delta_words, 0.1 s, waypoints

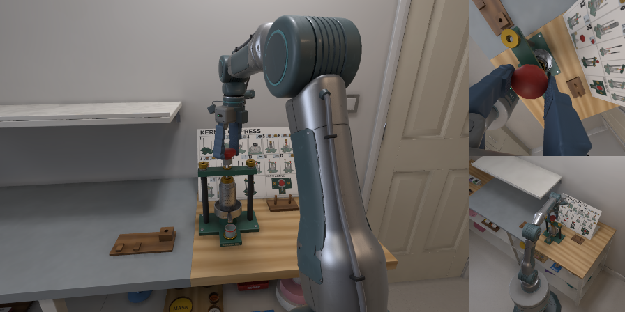R -6 257 735, -2 100 0, 64 1 77, 56. Base. Camera 515, 0 35 94, 100 1 0

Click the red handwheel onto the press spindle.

R right 1 down 20 tipright 1 close 10 B500501500
